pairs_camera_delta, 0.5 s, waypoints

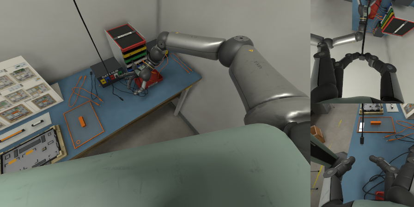R -129 -79 628, -61 76 24, -67 -65 35, 34, tips 0 -27 145, 23 103 129, 0 25 146, -23 101 130. L -152 -276 221, 47 1 88, -67 -65 36, 8, tips 0 14 143, 23 -87 141, 0 -12 146, -23 -78 145. Base. Camera 659, 0 -48 -88

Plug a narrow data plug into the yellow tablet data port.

R: position x=-52 y=+44 z=-13 rotation rx=-0.2 ry=+5.2 rz=+9.9 thumb thumb_x=+0 thumb_y=+0 thumb_z=+0 index index_x=+0 index_y=+1 index_z=+0 middle middle_x=+0 middle_y=+0 middle_z=+0 ring ring_x=+0 ring_y=+2 ring_z=-1 | L: position x=+0 y=+0 z=+0 grip=-8 thumb thumb_x=+0 thumb_y=-34 thumb_z=-21 index index_x=+0 index_y=-2 index_z=-1 middle middle_x=+0 middle_y=+52 middle_z=-49 ring ring_x=+0 ring_y=-1 ring_z=+0 | base forward=+0 left=+0 turn_left=+0.0
